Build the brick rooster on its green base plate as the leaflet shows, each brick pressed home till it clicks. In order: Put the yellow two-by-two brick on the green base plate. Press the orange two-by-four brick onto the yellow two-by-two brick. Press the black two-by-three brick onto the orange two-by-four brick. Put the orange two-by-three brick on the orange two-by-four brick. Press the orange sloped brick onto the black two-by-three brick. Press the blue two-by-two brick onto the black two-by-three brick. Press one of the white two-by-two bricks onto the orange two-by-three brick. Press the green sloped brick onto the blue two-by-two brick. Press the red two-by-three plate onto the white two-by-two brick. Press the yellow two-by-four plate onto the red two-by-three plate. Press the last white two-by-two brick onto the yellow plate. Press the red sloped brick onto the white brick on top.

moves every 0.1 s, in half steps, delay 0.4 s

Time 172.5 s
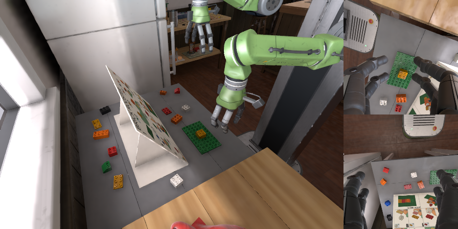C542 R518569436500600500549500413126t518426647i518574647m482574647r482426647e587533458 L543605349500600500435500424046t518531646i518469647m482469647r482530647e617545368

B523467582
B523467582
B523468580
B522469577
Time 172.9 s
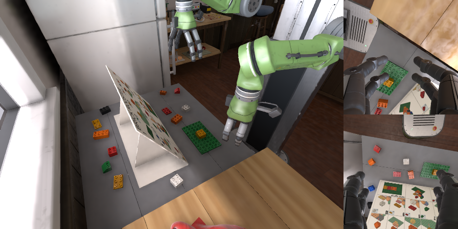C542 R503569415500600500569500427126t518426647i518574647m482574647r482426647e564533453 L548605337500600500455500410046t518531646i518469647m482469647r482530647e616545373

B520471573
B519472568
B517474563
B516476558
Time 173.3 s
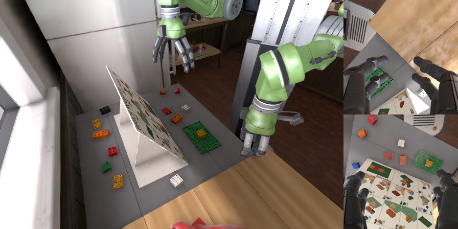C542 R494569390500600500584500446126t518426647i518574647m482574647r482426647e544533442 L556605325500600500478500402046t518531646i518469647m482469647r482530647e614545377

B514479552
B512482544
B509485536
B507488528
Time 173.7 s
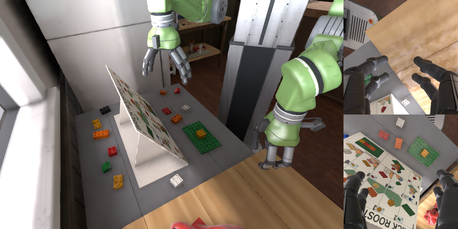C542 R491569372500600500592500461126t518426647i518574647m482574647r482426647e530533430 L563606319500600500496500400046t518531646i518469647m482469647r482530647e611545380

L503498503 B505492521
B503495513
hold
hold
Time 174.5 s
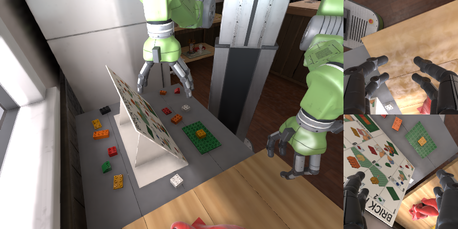C542 R491569355500600500597500477126t518426647i518574647m482574647r482426647e522533421 L571605314500600500511500401046t518531646i518469647m482469647r482530647e609545382

R418474446498518501500t500509499i500489499m500489499r500511499e454454435
R402486456498524501500t500506500i500489500m500489500r500511500e450466441
R392494484499534503500t500505500i500489500m500489500r500511500e447484452
R389496514499542503500t500505500i500488500m500488500r500512500e447496473
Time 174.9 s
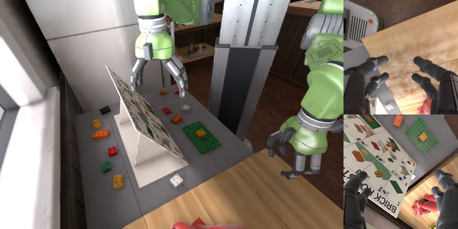C542 R484563348500600501596500472113t518435647i518565647m482565647r482435647e516525410 L572605314500600500511500401046t518531646i518469647m482469647r482530647e609544382

R390500535499546503500t500507500i500489500m500489500r500511500e450500489
R392508543499548503500t500508500i500489500m500489500r500511500
R402530548499546503500t500508500i500488500m500488500r500512500
R413552551499542503500t500509500i500488500m500488500r500512500
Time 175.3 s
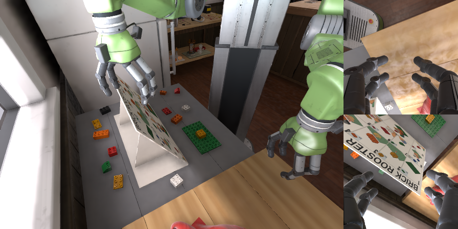C542 R463561341501600501588500453092t518444647i518552647m482552647r482448647e505520400 L571606314500600500511500401046t518531646i518469647m482469647r482530647e609545382

R423568556499540503500t500509500i500495500m500495500r500505500
R428574559501538502500t500509500i500495500m500495500r500505500
R434574563501536502500t500511500i500497500m500497500r500503500
R437574566499536503500t500503500i500492499m500492499r500508499
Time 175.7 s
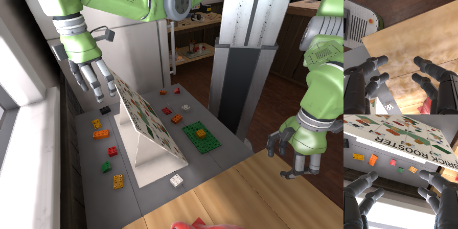C542 R440565350501600500567500426069t518453647i518538647m482538647r482462647e495523400 L571605314500600500511500401046t518531646i518469647m482469647r482530647e609545382

R442576567499538503500t500513497i500478494m500478494r500522494
R447578563501536502500t500503500i500499500m500499500r500500499
R465582543501524502500i500505501m500505501r500494501
R484584522499510503500r500489503
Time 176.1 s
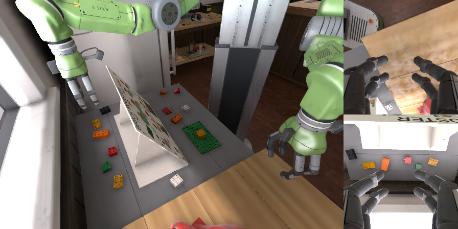C542 R423583364501600500541500409049t518466647i518531647m482531647r482469647e488530403 L571605314500600500511500401046t518531646i518469647m482469647r482530647e609545382

R497588509499504503500i500506501m500506501
R500588506
R502582506501502502500
R502572506499502503500
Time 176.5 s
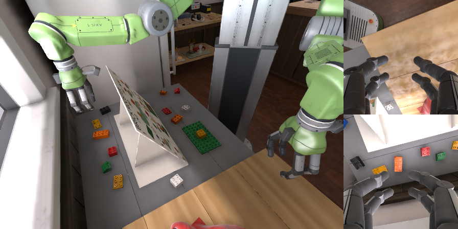C542 R414599373501600500524500403042t518469647i518527646m482527646r482472646e483534406 L571605314500600500511500401046t518531646i518469647m482469647r482530647e609545382

R501558504499502503500
R503540503
R503518501
hold
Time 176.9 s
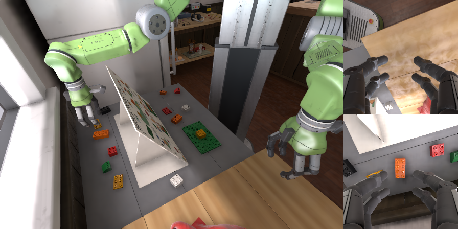C542 R413617374501600500522500402046t518469647i518531647m482531647r482470647e481535405 L571605314500600500511500401046t518531646i518469647m482469647r482530647e609545382

hold
hold
hold
R503498501
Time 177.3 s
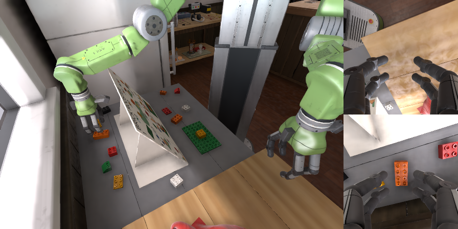C542 R413624374500600500521500402046t518469647i518531647m482531647r482470647e479535405 L571605314500600500511500401046t518531646i518469647m482469647r482530647e609545382

R503496501
hold
hold
R505498503
hold
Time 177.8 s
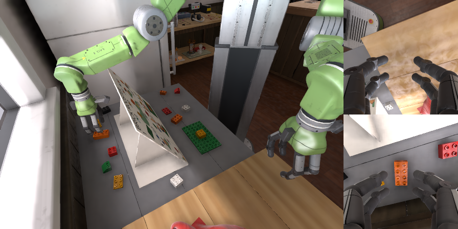C542 R413624374500600500521500402046t518469647i518531647m482531647r482470647e480536405 L571605314500600500511500401046t518531646i518469647m482469647r482530647e609545382

R503500501
R502514499
R504530499
R504538501
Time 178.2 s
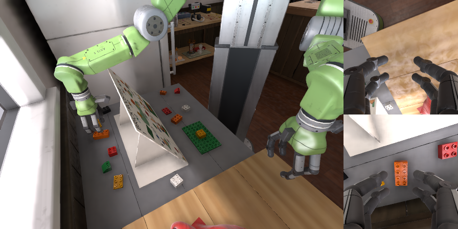C542 R414624375500600500522500402046t518469647i518531647m482531647r482470647e480536405 L571605314500600500511500401046t518531646i518469647m482469647r482530647e609545382

R503538501t500503500i500497500m500497500r500503500
R503532501t500509500i500491500m500491500r500509500
R503520501t500512500i500488500m500488500r500512500e477480488
R503508501t500504499i500494499m500494499r500506499e485486492
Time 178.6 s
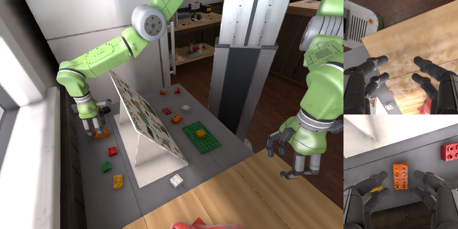C542 R414631374501600500522500402046t518469647i518531647m482531647r482470647e478535404 L571605314500600500511500401046t518531646i518469647m482469647r482530647e609545382

Rt500513495i500481493m500481493r500520493
Rt500523490i500467484m500467484r500533484
R503498501t500530485i500459477m500459477r500541476
Rt500529486i500460478m500460478r500540477
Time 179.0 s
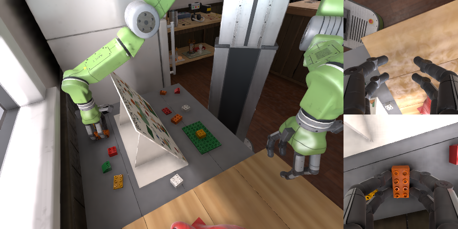C542 R414635374500600500522500402029t518478647i518523647m482523647r482478647e473531402 L571605314500600500511500401046t518531646i518469647m482469647r482530647e609545382

R503496501
R503484501
R503468503
R503444501
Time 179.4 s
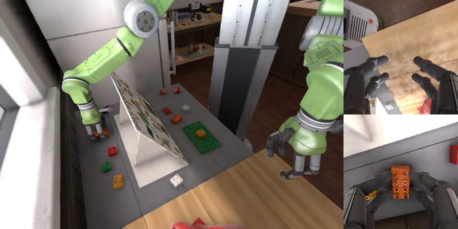C542 R414635374500600500522500402025t518480645i518521645m482521645r482480646e473532402 L571605314500600500511500401046t518531646i518469647m482469647r482530647e609545382

R504422501
R504402501500498500500
R506392500500496500500
R506392498500496500500
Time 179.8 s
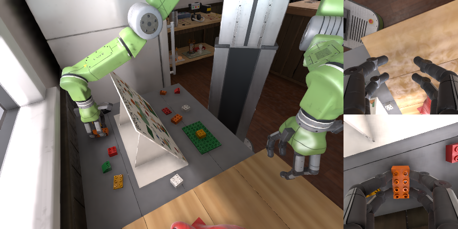C542 R414627374500600500521500402025t518480645i518521645m482521645r482480646e478534404 L571605314500600500511500401046t518531646i518469647m482469647r482530647e609545382

R506400498502494499500
R509402495501488497500
R518402490501480497500
R534398483501460497500
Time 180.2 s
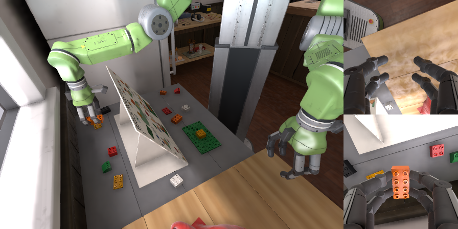C542 R415607374499600499523499403025t518480645i518521645m482521645r482480646e485535407 L571605314500600500511500401046t518531646i518469647m482469647r482530647e609545382

R552396477502442499500
R560394479500432500500
R566394483499428498500
R575408484501424497500
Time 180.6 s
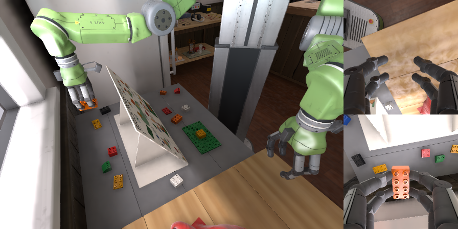C542 R420583371499600500545500411025t518480645i518521645m482521645r482480646e488531406 L571605314500600500511500401046t518531646i518469647m482469647r482530647e609545382

R586426481501418497500
R598452466501420497500
R606478451502428499500
R613494451502442499500
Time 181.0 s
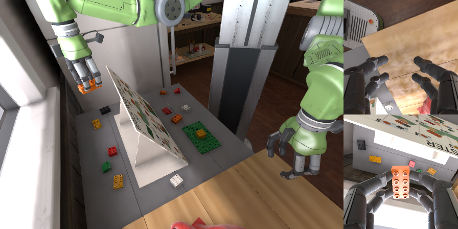C542 R432565367499600499580500441025t518480645i518521645m482521645r482480646e496523407 L571605314500600500511500401046t518531646i518469647m482469647r482530647e609545382

R616504463501456497500
R615524474501468497500
R612546483499474498500
R601566489499478498500
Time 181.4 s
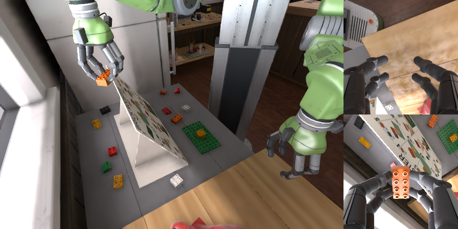C542 R454558358499600500599501489025t518480645i518521645m482521645r482480646e508519409 L571605314500600500511500401046t518531646i518469647m482469647r482530647e609545382

R592580492499480498500
R590586499499482498500
R590586507499484498500
R588586514499484498500
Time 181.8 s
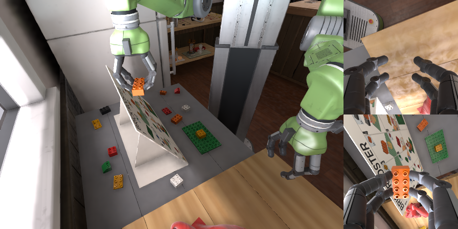C542 R478567354499600500600501509025t518480645i518521645m482521645r482480646e518525416 L572605314500600500511500401046t518531646i518469647m482469647r482530647e609545382

R586586519499482498500
R583586528499482498500
R577586536499482498500
R571588545498482501500
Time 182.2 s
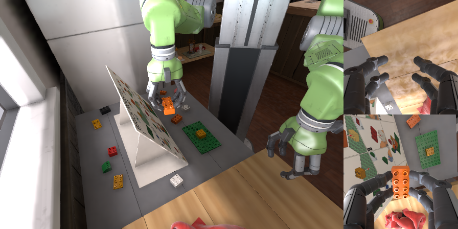C542 R497586354500600500598500522025t518480645i518521645m482521645r482480646e524535425 L571606314500600500511500401046t518531646i518469647m482469647r482530647e609545382

R564590549498482501500
R551580547499484498500
R537568538499486498500
R526550528497490499500
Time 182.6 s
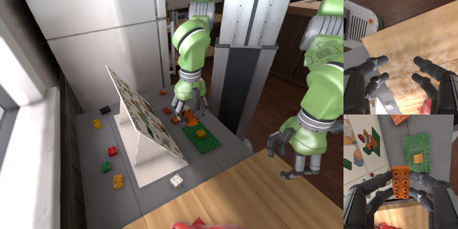C542 R515607363499600500593501537025t518480645i518521645m482521645r482480646e526540437 L572605314500600500511500401046t518531646i518469647m482469647r482530647e609545382

R517534520499494498500
R510516512
R504504505
hold
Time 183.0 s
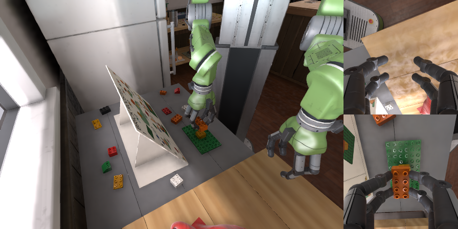C542 R522621370500600500589500545025t518480645i518521645m482521645r482480646e525542445 L571605314500600500511500401046t518531646i518469647m482469647r482530647e609545382

hold
hold
hold
R501512497
R502524493501498502500
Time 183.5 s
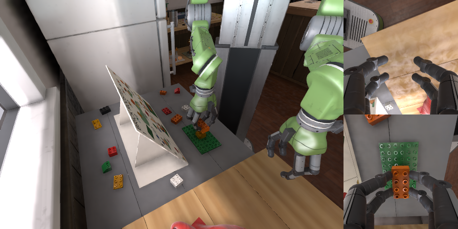C542 R523622371500600500589500545025t518480645i518521645m482521645r482480646e524542446 L571605314500600500511500401046t518531646i518469647m482469647r482530647e609545382

R503526495
R500520500
R500514500
R501510502
R501508504
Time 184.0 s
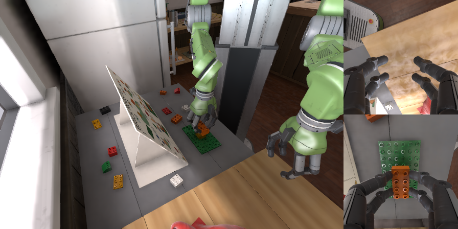C542 R523626370499600501589500546025t518480645i518521645m482521645r482480646e524543444 L571605314500600500511500401046t518531646i518469647m482469647r482530647e609545382

R501510504
R502514506
R500516506
R500516506
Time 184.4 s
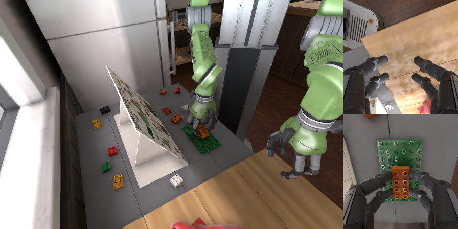C542 R523628369499600500589500546025t518480645i518521645m482521645r482480645e524544443 L572605314500600500511500401046t518531646i518469647m482469647r482530647e609545382

hold
hold
R501506504500500500500
R503496503
R501496502
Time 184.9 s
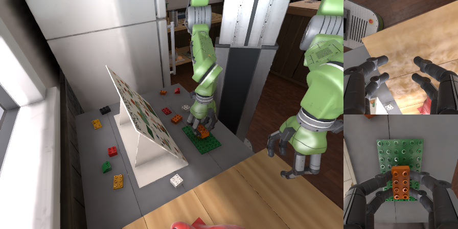C542 R523628369499600500589501546025t518480645i518521645m482521645r482480645e524544443 L572605315500600500511500401046t518531646i518469647m482469647r482530647e609545382

R500496500498500501500
R501502502
R501506504
R501508504
R499514504
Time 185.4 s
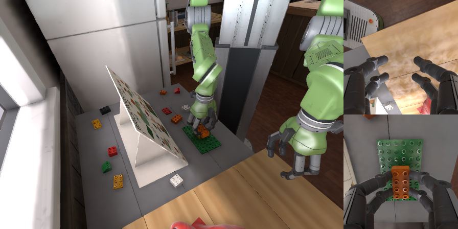C542 R523628369499600500589501546025t518480645i518521645m482521645r482480645e524544444 L571606314500600500511500401046t518531646i518469647m482469647r482530647e609545382

R500516506
R500518506
R500520506
hold
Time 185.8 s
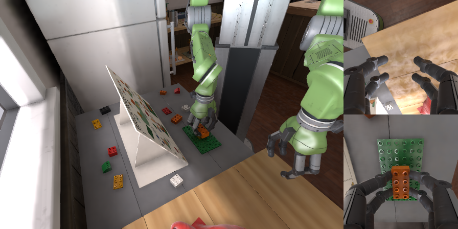C542 R523628369499600499589501546025t518480645i518521645m482521645r482480645e524544444 L572605315500600500511500401046t518531646i518469647m482469647r482530647e609545382

hold
R501506504
R503496501500500500500
R501496502
R501496502499500498500
R501500504
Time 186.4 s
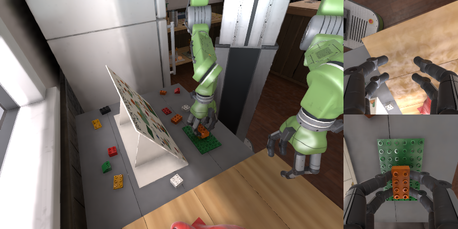C542 R523628369499600499589502546025t518480645i518521645m482521645r482480645e524544444 L572605315500600500511500401046t518531646i518469647m482469647r482530647e609545382

R501506504
R501510502
R501512502
R499514504
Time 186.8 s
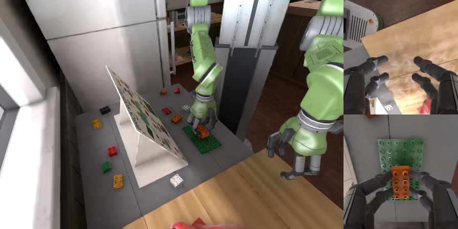C542 R523628369500600499589501546025t518480645i518521645m482521645r482480645e524544444 L571605314500600500511500401046t518531646i518469647m482469647r482530647e609545382

R499514504
R500512506
hold
hold
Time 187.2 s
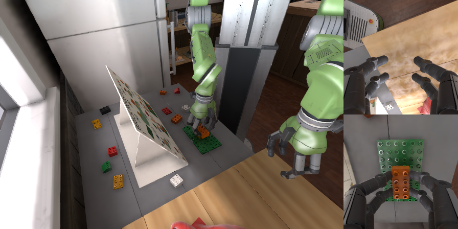C542 R523629370500600499589501546025t518480645i518521645m482521645r482480645e524544444 L572605315500600500511500401046t518531646i518469647m482469647r482530647e609545382

R501508504t500515495i500478492m500478492r500522492
R501504504t500499500i500499500m500499500r500501500
R501502502i500501500m500501500r500499500
R503500501t500499500i500501500m500501500r500499500
Rt500499500i500501500m500501500r500499500
R501498502t500498500i500502500m500502500r500498500
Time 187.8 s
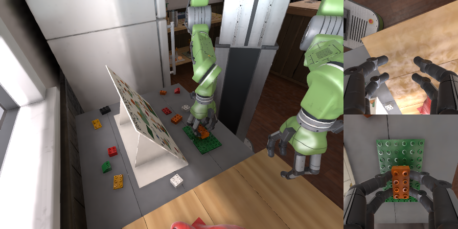C542 R523629370500600499589501546028t519478646i518522646m482522646r482478646e524544444 L572605314500600500511500401046t518531646i518469647m482469647r482530647e609545382

R501490502t500493500i500507500m500507500r500493500
R501478502t500492500i500507500m500508500r500492500
R500464500t500495501i500505501m500506501r500494501
R494450496500502500500t500498501
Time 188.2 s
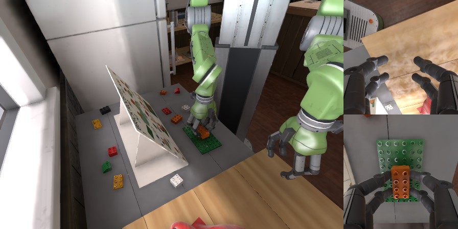C542 R523629369500600499589501546031t519477646i518524646m482524646r482477646e524544444 L571605314500600500511500401046t518531646i518469647m482469647r482530647e609545382

R477438480500506500500
R458428461500508500500
R447424446502510499500
R441424439503512501500
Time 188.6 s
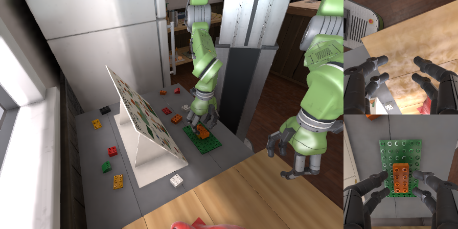C542 R523622369500600499589501546045t519470646i518530647m482531647r482469647e524543445 L571605314500600500511500401046t518531646i518469647m482469647r482530647e609545382

R435418441501512502500
R432414452501512502500
R430410466500514500500
R429408474500514500500
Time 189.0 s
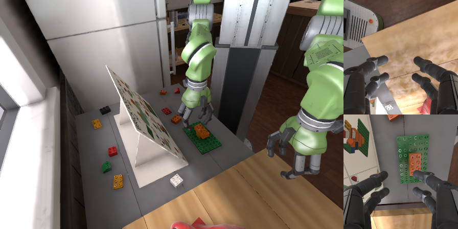C542 R512606358500600499592500539045t519470647i518530647m482531647r482469647e526542435 L572605314500600500511500401046t518531646i518469647m482469647r482530647e609545382

R431408480501514502500
R431406486501514502500
R429406500500516500500
R423412510502520499500e473440469
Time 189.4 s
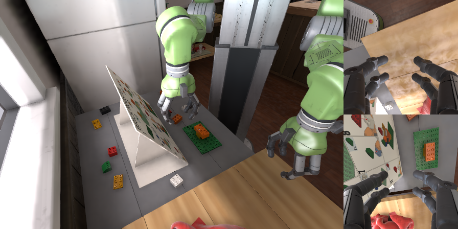C542 R497587350500600499596500529045t519470647i518530647m482531647r482469647e523537422 L571605314500600500511500401046t518531646i518469647m482469647r482530647e609545382

R411432516503526501500e470440472
R398452516501532502500e461454469
R389472513501538502500
R382482506501544502500
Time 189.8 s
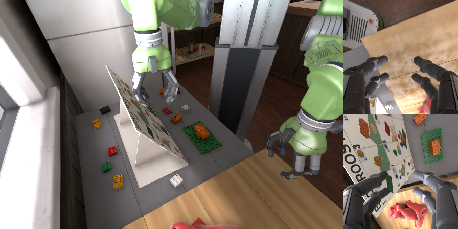C542 R481567349501600499599500517045t519470647i518530647m482531647r482469647e517527413 L571605314500600500511500401046t518531646i518469647m482469647r482530647e609544382

R382488498501548502500
R382490492501552502500
R384488485499554503500
R389488481499552503500
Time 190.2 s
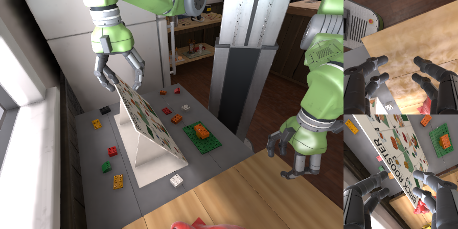C542 R454559351501600500599499485045t519470647i518530647m482531647r482469647e507520406 L571605314500600500511500401046t518531646i518469647m482469647r482530647e609544382

R403490480499548503500
R422498481499540503500
R447506485499528503500
R467508489499518503500
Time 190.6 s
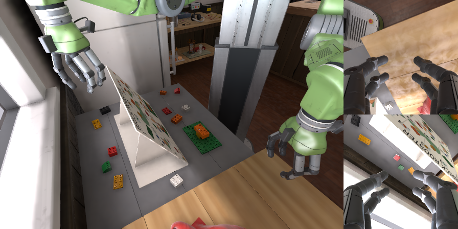C542 R429557348501600500586499448045t519470647i518530647m482531647r482469647e488516395 L571605314500600500511500401046t518531646i518469647m482469647r482530647e609544382

R486506494499510503500
hold
hold
hold
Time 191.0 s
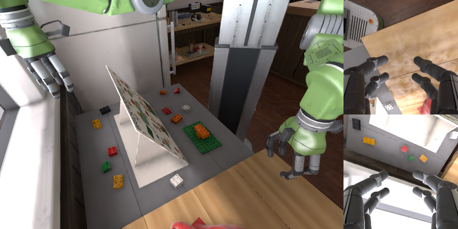C542 R418558345501600500575499434045t519470647i518530647m482531647r482469647e478513390 L571605314500600500511500401046t518531646i518469647m482469647r482530647e609544382

hold
hold
B497501499
B486503497
